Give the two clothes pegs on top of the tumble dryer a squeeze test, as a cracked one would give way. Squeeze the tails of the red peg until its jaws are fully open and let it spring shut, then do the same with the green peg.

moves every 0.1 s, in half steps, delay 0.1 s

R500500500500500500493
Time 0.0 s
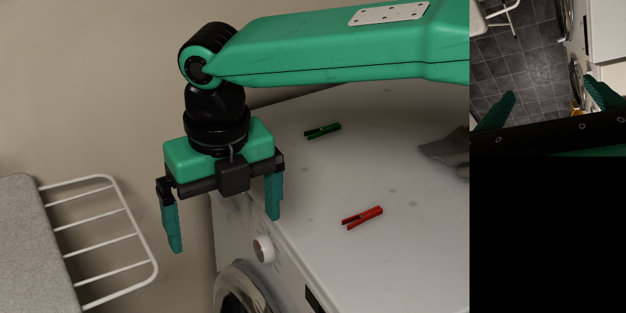C538 R493651411500600500591500541110

R508506513500492500500
R519518531500478500483
R535532555500462500500
R549546575500446500489
R557552586500438500500
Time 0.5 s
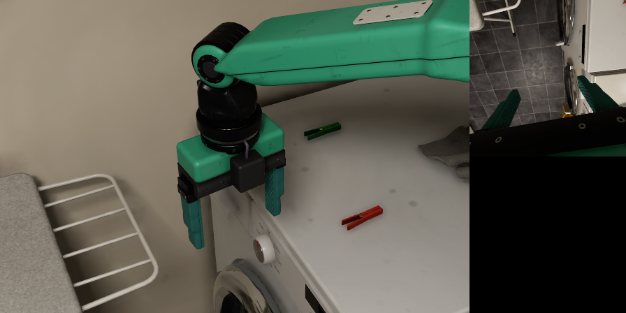C538 R497655417500600500584500554083

R560556592500434500489
R560558592500434500500
R560560592500434500489
R559562590500432500500
R559564590500432500490
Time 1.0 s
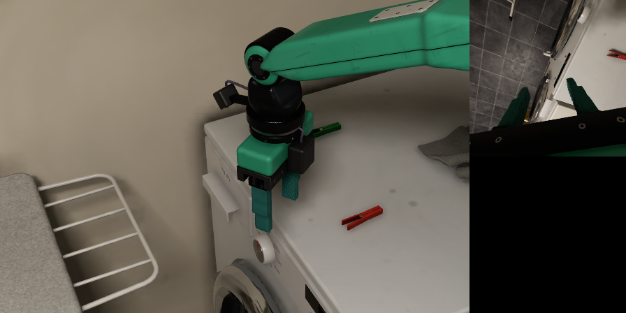C538 R510668437500600500548500588060

R557566588500432500500
R557566588500434500490
R555570586500434500500
R554574584500434502500
R552578581500432502500
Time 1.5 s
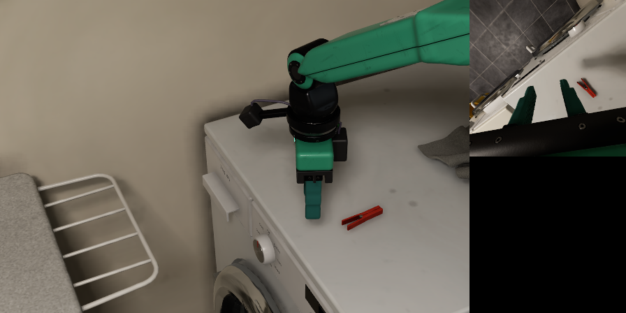C538 R523683457501600499498501600040

R549582575500432502500
R541578564500440500500
R532568547500452500500
R519546529502468500500
R509524515502484502500
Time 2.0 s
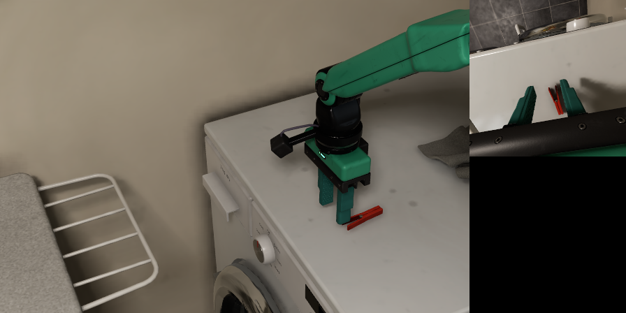C538 R532700471500600499455501589040

hold
R500502500500498500500
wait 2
R502502500
R511516504
R519532507
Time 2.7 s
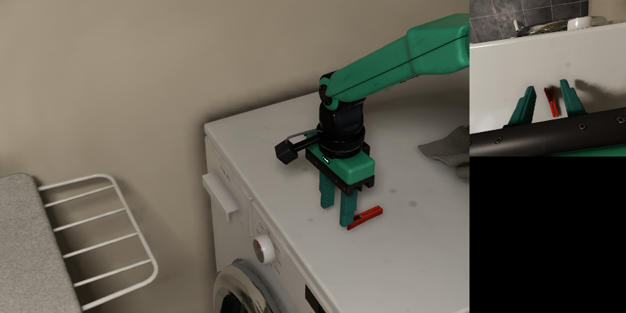C538 R533702472500600500450500587040

R519538507
R511534504
R502524502
R500516500
R500508500
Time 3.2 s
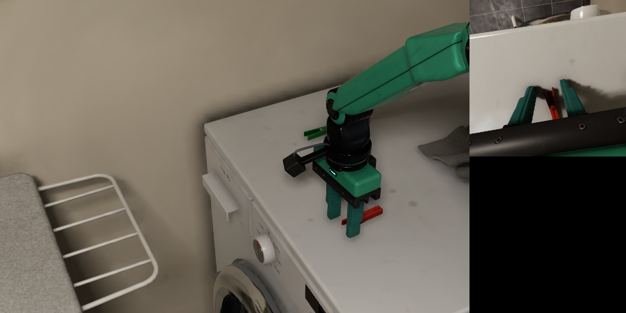C538 R536709473500600500450500587040

hold
hold
R500500500500500500460
hold
hold
hold
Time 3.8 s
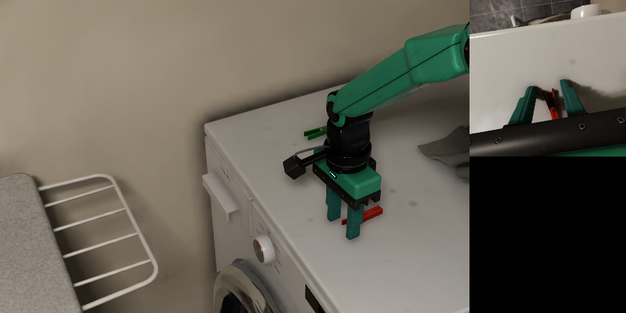C538 R536709473500600500450500587036

hold
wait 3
R500500500500500500533
hold
hold
hold
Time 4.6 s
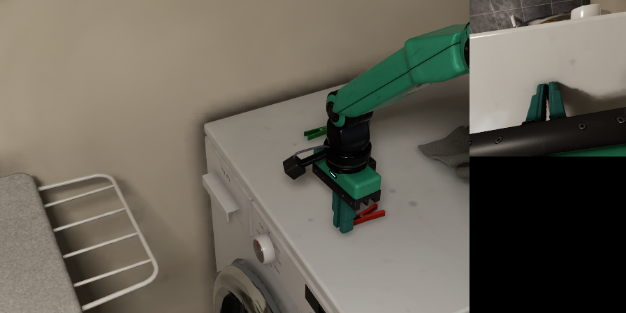C538 R536709473500600500450500587024

hold
hold
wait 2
R498478512
R499458529
R496446559507502503500
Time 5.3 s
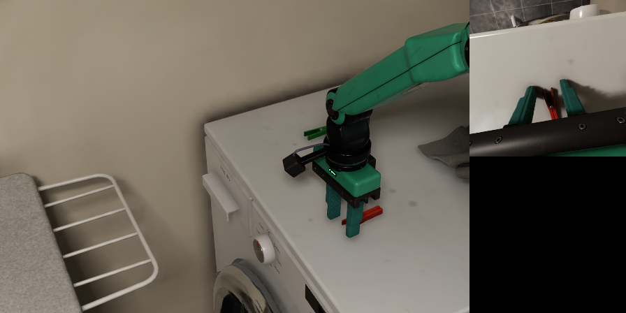C538 R536707474500600500450500587039

R496450586511502506489
R495460606517502507500
R494472614520502509474
R493482617522502511500
R493488621524502510486
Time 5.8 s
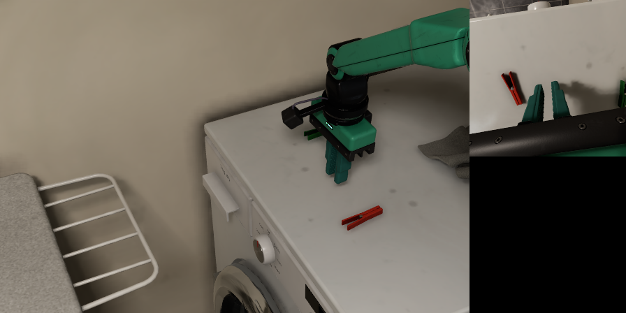C538 R535698495495599510452489587013

R493494621526502510500
R493498621526502508500
R496504622524502508500
R493508621524502508500
R495516618524504508500
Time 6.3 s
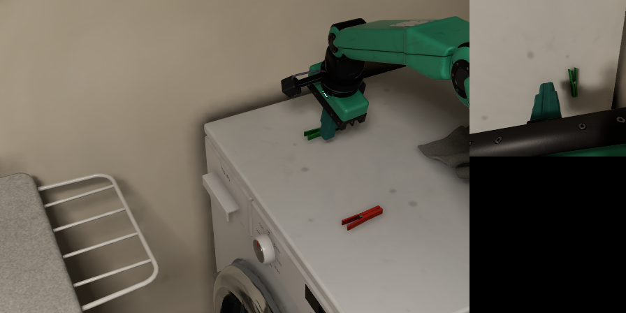C538 R533697522489595528454470584000

R494520612524504508500
R495526594521502507500
R496526574517502505500
R497520545
hold
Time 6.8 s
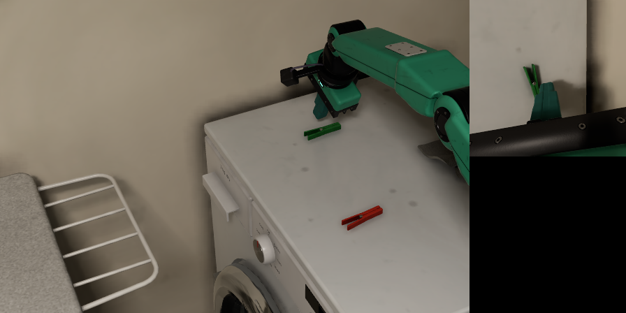C538 R532702544486589542458456579000

hold
R500500502
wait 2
R500514500500502502500
R500528498500504502500
R499532496498504502500
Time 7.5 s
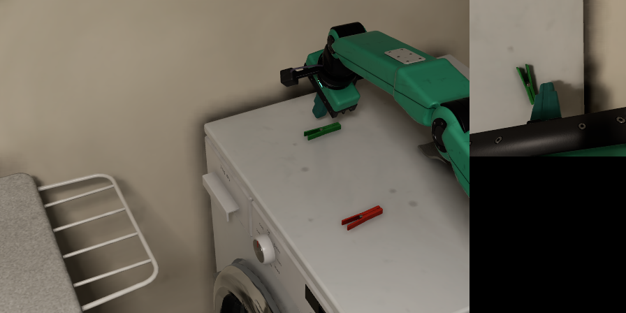C538 R532704545485589543459455579000

R501526494496502499500
R508516485491500497500
R514508473485500494500
R520502460478500491500
R523502454474500490500
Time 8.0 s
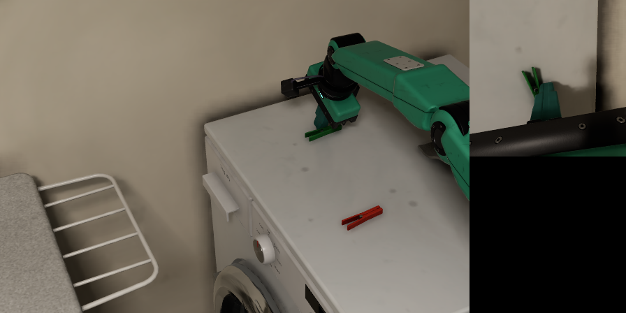C538 R533708542487591539460459582000

R521502456476500492500
R517498465481500493500
R511486478
R502470488494500499500
R484468478492500499500
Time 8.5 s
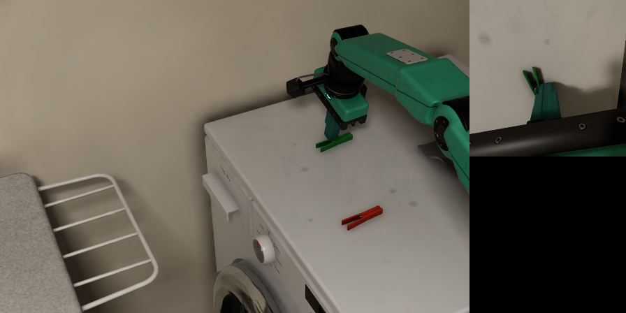C538 R537707534492597524458475587000

R468474463488500498532
R461486458485500496500
R467494461487500496500
R477500473
hold
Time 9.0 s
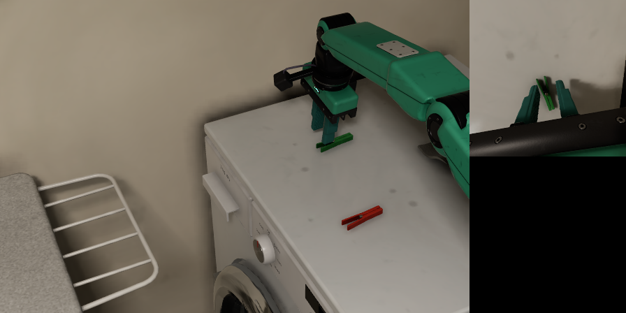C538 R532703527494598516457482589032

hold
hold
hold
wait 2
R500516500498494498500
R498528498497490496500
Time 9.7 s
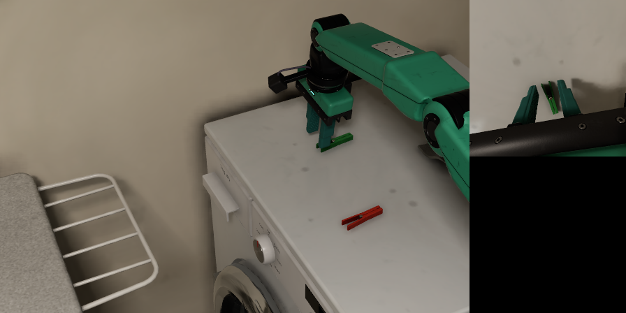C538 R530703525494599515457484589032

R498532498495490497500
R498526498
R500516500498498498500
R500508500
hold
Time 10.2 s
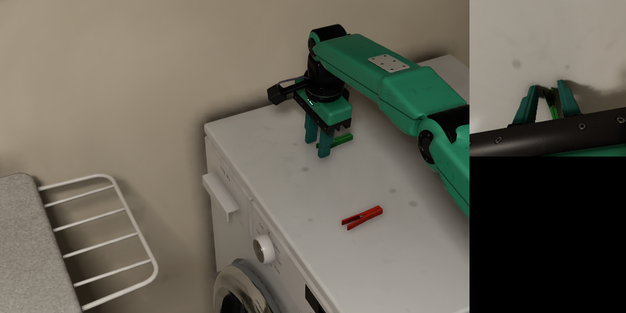C538 R530709525495599512452487587032

hold
R500502500500500500468
hold
hold
hold
hold
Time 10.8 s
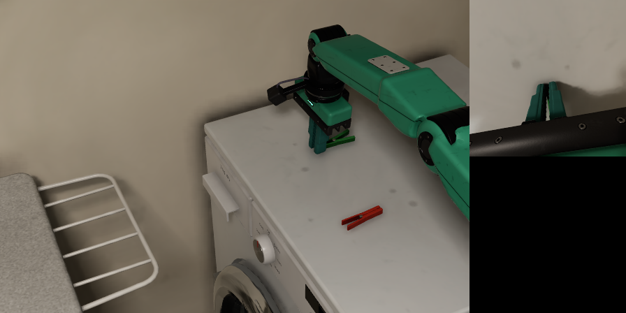C538 R530709525495599512452487587006

hold
hold
hold
R500500500500500500525
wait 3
R500488498
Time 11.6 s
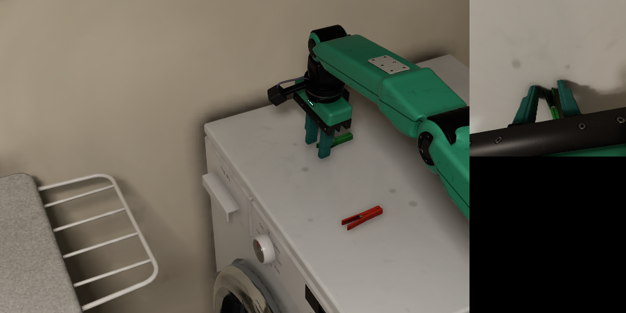C538 R530709525495599512452487587031

R503466493498500500500
R506438485496500499507
R510416474493500497500
R516406459489500496540
R522406446487500494540
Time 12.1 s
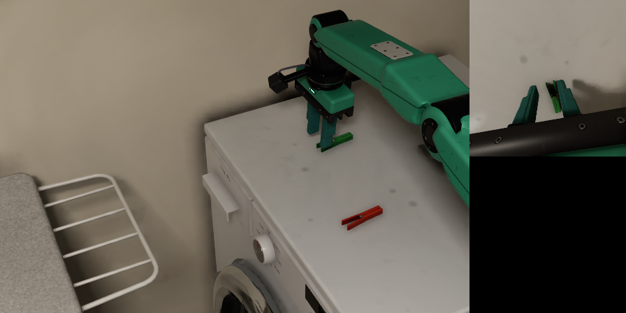C538 R531698522496599510452490587044

R523418444485500494540
R520438448487500494537
R514460463489500496500
hold
R503494493
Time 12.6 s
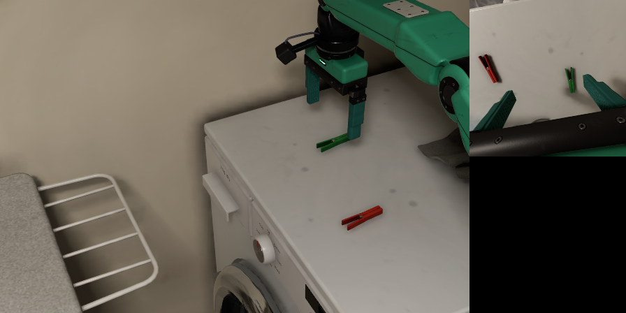C538 R535683512500600501452499588110

hold
hold
hold
hold
hold
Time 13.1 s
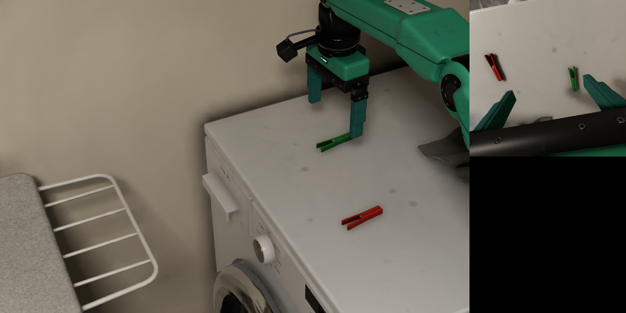C538 R535683511500600500452500588110

hold
hold
hold
